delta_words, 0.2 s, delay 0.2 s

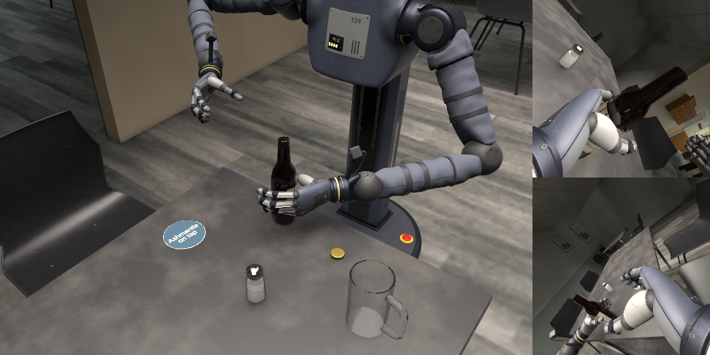R -127 584 1111, 64 18 -74, -76 0 -65, 88, tips 15 -5 124, 21 98 126, 4 98 125, -12 98 122, -28 97 106. L -6 690 912, -87 0 49, 49 0 87, 75, tips 15 -2 124, 21 -91 125, 4 -93 125, -13 -91 122, -28 -93 108. Camera 787, -2 59 80, 100 3 0

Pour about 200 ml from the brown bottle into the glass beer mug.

R right 0 close 1t500500500i500500500m500500500r500500500l500502500 L left 1 tipaway 0 close 15t500495500i500507500m500508500r500506500l500506502
